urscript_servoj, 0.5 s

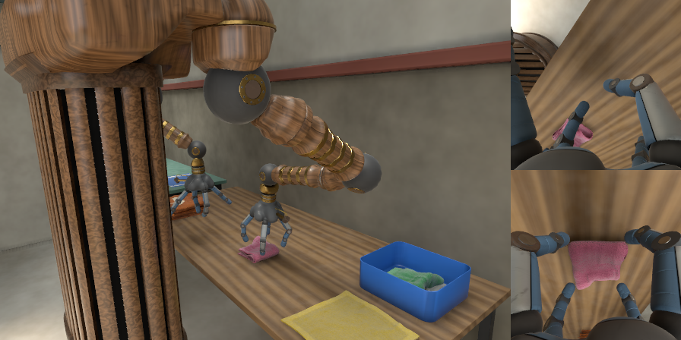R joints 9 61 -101 94 59 -74 -42, 508 190 77, 1 15 -99, -67 74 11, 129, tips 0 -72 179, 76 0 179, 0 76 179, -75 0 179. L joints 87 97 -130 121 74 -52 -61, 418 525 139, 0 0 -100, 14 99 0, 44, tips 0 32 179, 146 0 157, 0 -32 179, -144 0 159. Torso joints 459. Base. Camera -314 -770 649, 62 76 -22, 77 -64 -4
servoj([0.1543, 1.0591, -1.7613, 1.6404, 1.0312, -1.2873, -0.7256]) # right
rq_move(87) # right
set_thumb([0.000, -0.072, 0.179]) # right
set_index([0.076, 0.000, 0.179]) # right
set_middle([0.000, 0.076, 0.179]) # right
set_ring([-0.075, 0.000, 0.179]) # right
servoj([1.5109, 1.6911, -2.2709, 2.1055, 1.2866, -0.9148, -1.0635]) # left
rq_move(198) # left
set_thumb([0.000, 0.032, 0.179]) # left
set_index([0.146, 0.000, 0.157]) # left
set_middle([0.000, -0.032, 0.179]) # left
set_ring([-0.144, 0.000, 0.159]) # left
set_torso([0.459])
set_base([0.000, 0.000, 0.0000])

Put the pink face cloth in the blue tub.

servoj([0.1834, 1.0395, -1.7776, 1.6482, 1.0060, -1.2524, -0.7373]) # right
rq_move(106) # right
set_thumb([0.000, -0.065, 0.179]) # right
set_index([0.067, 0.000, 0.179]) # right
set_middle([0.000, 0.067, 0.179]) # right
set_ring([-0.066, 0.000, 0.179]) # right
set_index([0.145, 0.000, 0.157]) # left
set_ring([-0.146, 0.000, 0.157]) # left
set_base([0.000, 0.000, -0.0001])
